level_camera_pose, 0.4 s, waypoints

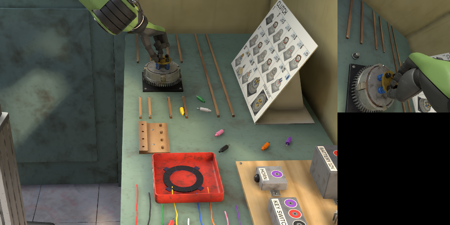R -15 707 1500, 31 94 -17, 57 -4 82, 2, tips 15 35 125, 16 59 126, 6 44 74, -10 40 66. Base. Camera 814, 2 53 85, 100 -3 0
R496677625531594483557496582002t500500500i500500500m500500500r500500500 B500500500

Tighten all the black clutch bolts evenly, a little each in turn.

R496677625525595481568496573000t502513495i502488495m500500497r500500497
